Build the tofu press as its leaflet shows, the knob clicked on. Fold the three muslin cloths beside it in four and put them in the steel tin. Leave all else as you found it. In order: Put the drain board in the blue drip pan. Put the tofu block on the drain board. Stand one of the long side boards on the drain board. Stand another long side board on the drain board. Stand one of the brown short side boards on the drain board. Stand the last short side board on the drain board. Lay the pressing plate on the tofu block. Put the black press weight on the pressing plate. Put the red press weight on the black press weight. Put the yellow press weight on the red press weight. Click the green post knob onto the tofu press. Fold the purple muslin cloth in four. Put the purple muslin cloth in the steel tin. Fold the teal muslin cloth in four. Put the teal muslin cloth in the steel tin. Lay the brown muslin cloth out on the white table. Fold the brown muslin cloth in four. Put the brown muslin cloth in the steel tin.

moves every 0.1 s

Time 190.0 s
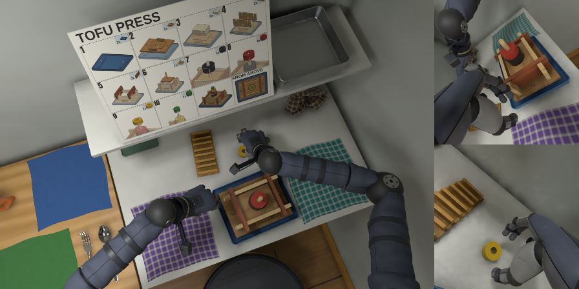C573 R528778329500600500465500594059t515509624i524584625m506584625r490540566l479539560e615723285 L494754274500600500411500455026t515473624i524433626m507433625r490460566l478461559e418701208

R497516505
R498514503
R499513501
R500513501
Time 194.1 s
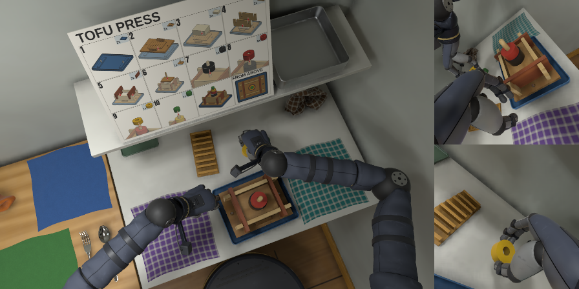C573 R528763324500600500466500594035t515521624i524570625m506571625r490542556l478542551e617716287 L494754275500600500411500455026t515473624i524433626m507433625r490460566l478461559e418701208

R503469485
R503471484
R503475482
R503479480
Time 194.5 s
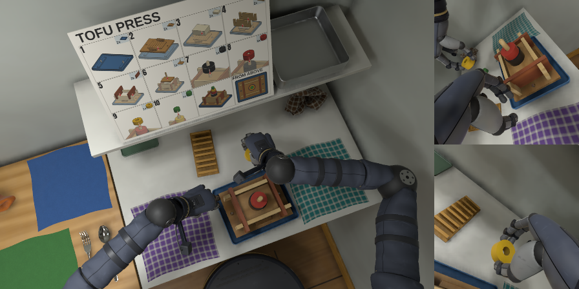C573 R529749316500600500466500594035t515521624i524570625m506571625r490542556l478542551e619712288 L494754274500600500411500455026t515473624i524433626m507433625r490460566l478461559e418702208

R504483477
R505486475
R505490473e503494500
R505495471e503496500
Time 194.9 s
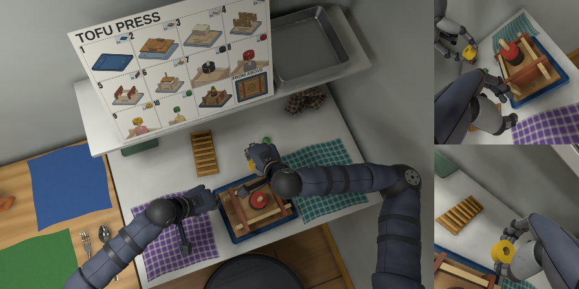C573 R531743305500600501466499594035t515521624i524570625m506571625r490542556l478542551e620709288 L494754274500600500411500455026t515473624i524433626m507433625r490460566l478461559e418701208

R506498470e503498500
R506499471
R505499474
R503500477
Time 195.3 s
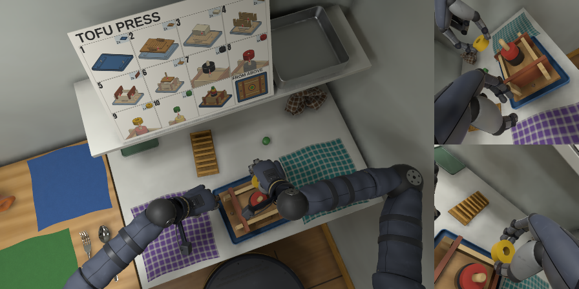C573 R534743294500600500466500594035t515521624i524570625m506571625r490542556l478542551e621709287 L494754274500600500411500455026t515473624i524433626m507433625r490460566l478461559e418702208

R503501479
R503500482
R503500485
R503500488
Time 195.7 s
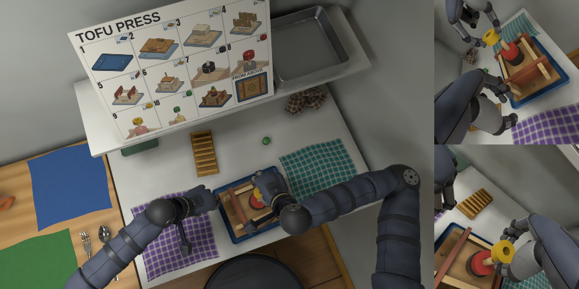C573 R535743285500600500466500594035t515521624i524570625m506571625r490542556l478542551e619710288 L494754274500600500411500455026t515473624i524433626m507433625r490460566l478461559e418702208

R502501491
R501502494
R500504497
hold
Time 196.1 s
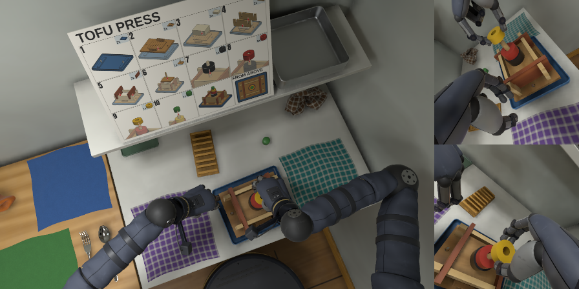C573 R536744282500600500466500594035t515521624i524570625m506571625r490542556l478542551e619711288 L494754274500600500411500455026t515473624i524433626m507433625r490460566l478461559e418702208

R500501500
hold
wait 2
R500500499
R499501499501500499500
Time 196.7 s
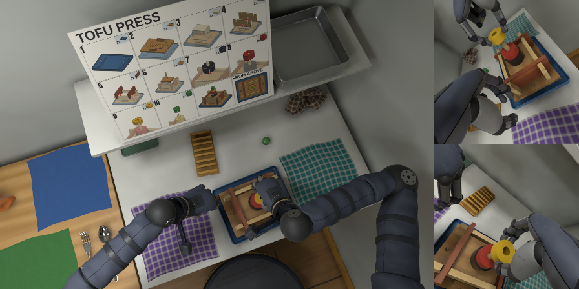C573 R536745282500600500466500594035t515521624i524570625m506571625r490542556l478542551e619711288 L494754274500600500411500455026t515473624i524433626m507433625r490460566l478461559e418702208

R499502499501500498500
R499501499501500498500
R500501500
R500502500
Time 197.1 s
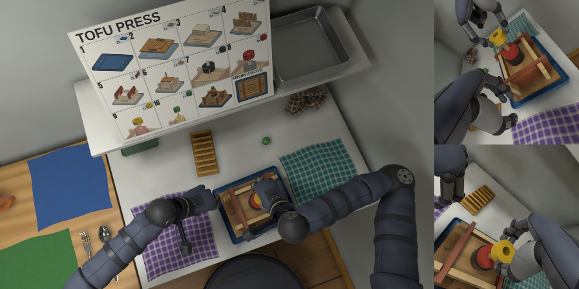C573 R536746282503600501466500594035t515521624i524570625m506571625r490542556l478542551e617712288 L494754274500600500411500455026t515473624i524433626m507433625r490460566l478461559e418702208

R500503500
R500503500
R500502500
R501502500
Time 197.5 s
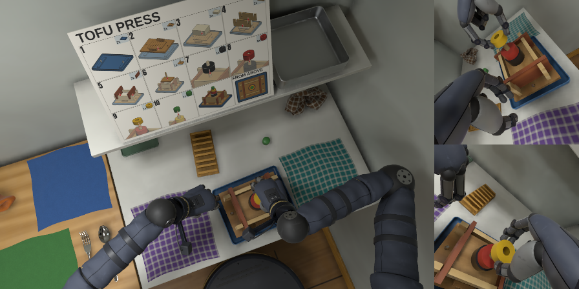C573 R535747282502600501466499594035t515521624i524570625m506571625r490542556l478542551e617712288 L494754274500600500411500455026t515473624i524433626m507433625r490460566l478461559e418702208

hold
R500500499
hold
hold
R500502500
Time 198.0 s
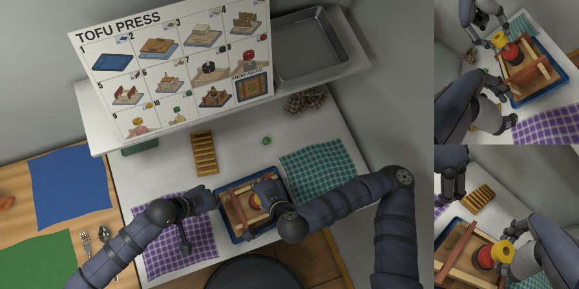C573 R536748282503600501466500594035t515521624i524570625m506571625r490542556l478542551e617713288 L494754274500600500411500455026t515473624i524433626m507433625r490460566l478461559e418702208

R500505500
R501507500
R500508500
R500509500
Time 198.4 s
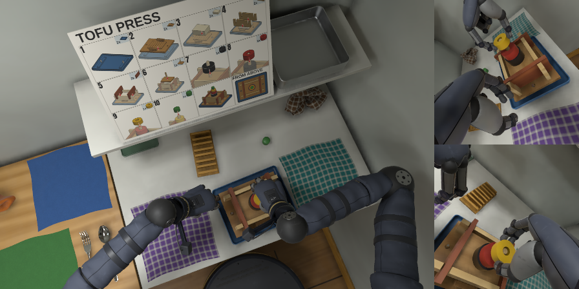C573 R536751282503600501466500594035t515521624i524570625m506571625r490542556l478542551e618714287 L494754274500600500411500455026t515473624i524433626m507433625r490460566l478461559e418702208

R500510500
R500509500
R500507500
R500505500e502499500
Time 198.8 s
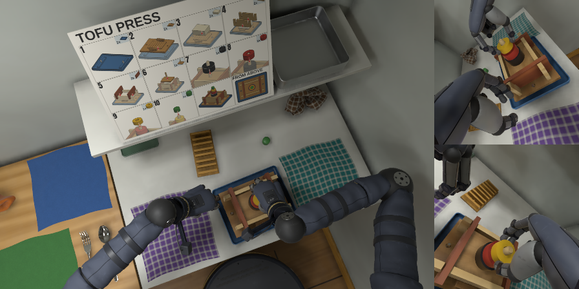C573 R536755282503600501466500594035t515521624i524570625m506571625r490542556l478542551e618717287 L494754274500600500411500455026t515473624i524433626m507433625r490460566l478461559e418702208

R500503500
R500501500
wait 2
Rt501509499i499496500m500495499
Rt500501500i500500501m500499500
Rt500498500i500501500m500502500
Rt500497500i500503500m500503500
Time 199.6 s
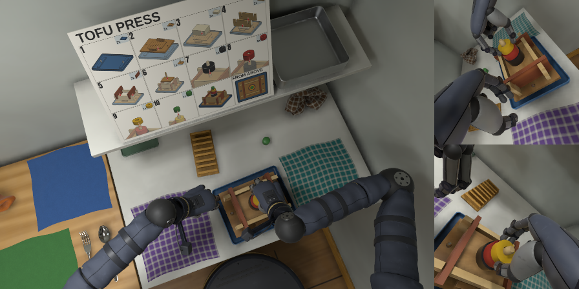C573 R536755283502600501466500594037t515520624i524571626m506572625r490542556l478542551e619716287 L494754274500600500411500455026t515473624i524433626m507433625r490460566l478461559e418701208

Rt500497500i500504499m500504500
Rt500496500i500505500m500504500r500499502l500499501
Rt500498500m500503500r500497503l501497503
Ri499502500r500499506l500499504
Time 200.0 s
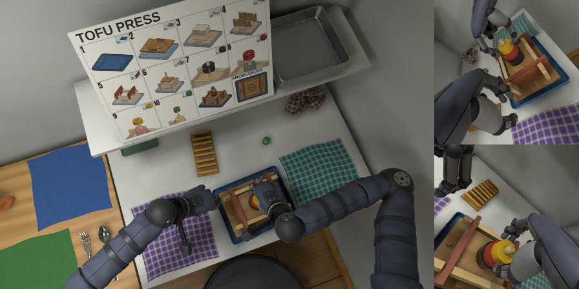C573 R536756282503600501466500594046t515516624i525577625m507577625r490541558l478541552e619716287 L494754274500600500411500455026t515473624i524433626m507433625r490460566l478461559e418701208

Ri499501500r500499504l500499503
Rt500497500i499503500m500503500r500500503l500499506
Ri500503500r500500502
Rt500498500r500500502
